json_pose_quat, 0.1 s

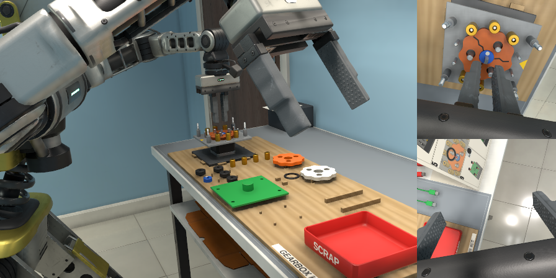R 470 -514 289, 37 -41 -83, -74 -67 0, 110. L 436 228 118, -1 0 -100, -96 -28 1, 15. Base. Camera 328 -906 378, 6 96 -27, 99 -9 -8
{"right": {"position": [0.470, -0.514, 0.289], "rotation": [0.118, 0.875, -0.389, 0.264], "gripper": 0.110}, "left": {"position": [0.436, 0.228, 0.118], "rotation": [0.001, 0.801, -0.599, -0.003], "gripper": 0.015}, "base": [0.000, 0.000, 0.000]}

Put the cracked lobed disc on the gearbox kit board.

{"right": {"rotation": [0.117, 0.875, -0.388, 0.264]}, "left": {"position": [0.436, 0.228, 0.115], "rotation": [0.001, 0.801, -0.598, -0.003], "gripper": 0.040}}
